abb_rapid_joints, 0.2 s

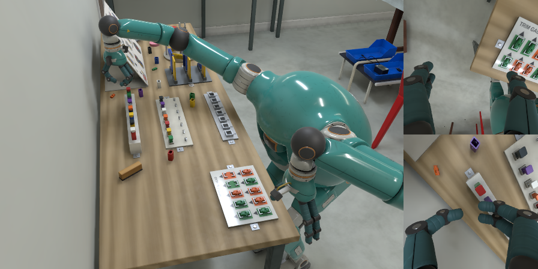R joints 143 90 -84 66 -80 112 59, 559 -474 923, -1 0 -100, -64 77 1, 23, tips 0 -21 129, 12 20 131, -12 19 131. L joints 135 110 -64 119 -60 112 -44, 388 361 915, -1 0 -100, 0 -100 0, 126, tips 0 75 145, 12 -74 147, -12 -74 147. Torso joints 230. Base. Camera 875 776 1640, -38 -69 -61, -88 48 0
T_ROB_R: MoveAbsJ [142.8,89.6,-84.1,66.1,-79.6,111.9,58.9], vmax, fine, tool0;
T_ROB_R: g_MoveTo 23.0;
T_ROB_R: Set_thumb [0.0,-20.7,129.3];
T_ROB_R: Set_index [11.5,19.6,130.7];
T_ROB_R: Set_middle [-11.5,19.3,130.7];
T_ROB_L: MoveAbsJ [135.0,110.2,-64.2,118.5,-60.3,111.7,-44.2], vmax, fine, tool0;
T_ROB_L: g_MoveTo 126.1;
T_ROB_L: Set_thumb [0.0,75.1,145.4];
T_ROB_L: Set_index [11.5,-74.0,146.6];
T_ROB_L: Set_middle [-11.5,-74.0,146.5];
Set_torso [229.6];
Set_base [0.0,0.0,0.0];

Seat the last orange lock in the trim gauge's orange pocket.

T_ROB_R: MoveAbsJ [139.3,86.7,-84.9,53.3,-83.3,108.8,47.0], vmax, fine, tool0;
T_ROB_R: Set_thumb [0.0,-20.1,129.5];
T_ROB_R: Set_index [11.5,19.1,130.7];
T_ROB_R: Set_middle [-11.5,18.8,130.6];
T_ROB_L: MoveAbsJ [135.0,110.2,-64.2,118.6,-60.4,111.6,-44.2], vmax, fine, tool0;
Set_base [0.1,0.3,0.0];
